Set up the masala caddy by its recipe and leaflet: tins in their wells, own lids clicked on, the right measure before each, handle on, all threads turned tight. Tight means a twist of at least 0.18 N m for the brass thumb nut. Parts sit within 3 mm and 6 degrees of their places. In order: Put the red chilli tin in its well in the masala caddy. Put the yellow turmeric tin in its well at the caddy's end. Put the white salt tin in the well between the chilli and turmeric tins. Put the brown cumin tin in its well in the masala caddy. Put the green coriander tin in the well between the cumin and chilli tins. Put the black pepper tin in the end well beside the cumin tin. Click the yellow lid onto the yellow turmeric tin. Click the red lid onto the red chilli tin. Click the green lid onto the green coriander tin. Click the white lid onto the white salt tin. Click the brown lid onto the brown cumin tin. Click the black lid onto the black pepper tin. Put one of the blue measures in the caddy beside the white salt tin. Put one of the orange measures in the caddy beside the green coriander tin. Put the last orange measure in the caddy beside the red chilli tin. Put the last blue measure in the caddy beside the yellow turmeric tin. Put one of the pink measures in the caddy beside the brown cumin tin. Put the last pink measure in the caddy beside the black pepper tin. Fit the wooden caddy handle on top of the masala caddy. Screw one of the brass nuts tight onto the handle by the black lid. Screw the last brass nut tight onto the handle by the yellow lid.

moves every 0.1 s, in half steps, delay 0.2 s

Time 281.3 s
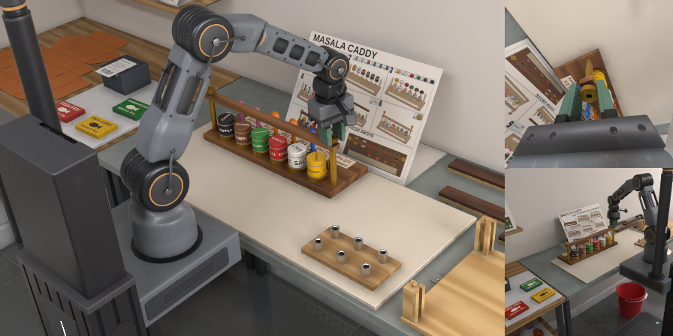C533 R526731632501600500403500478027e463640594

R497500501502608501500
R497500501502608501500
R497500501502600501500
R499500502502560501500
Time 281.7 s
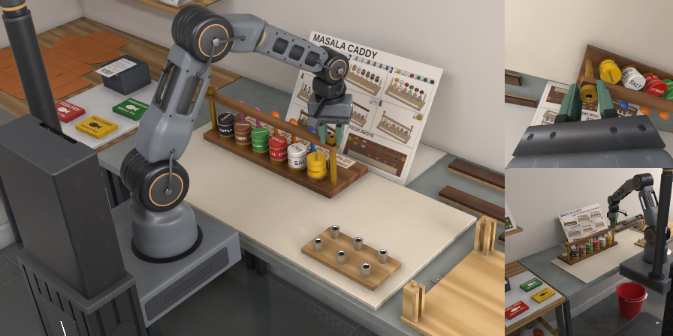C533 R526731632501600500413501549027e463640594

R499500502500520500500
hold
hold
R500500500502500501510
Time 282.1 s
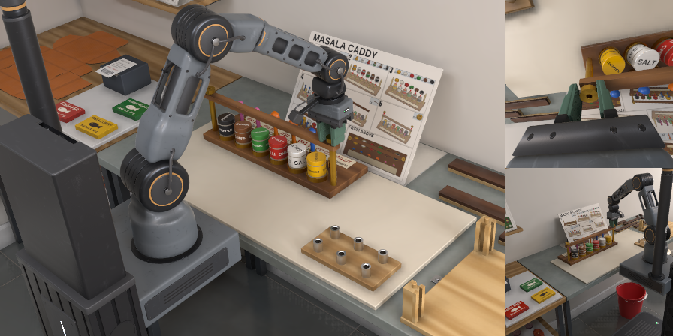C533 R526731632501600499429501570027e463640594

R500500500502500501507
hold
hold
R500500500500492500500
R500500500500454500500
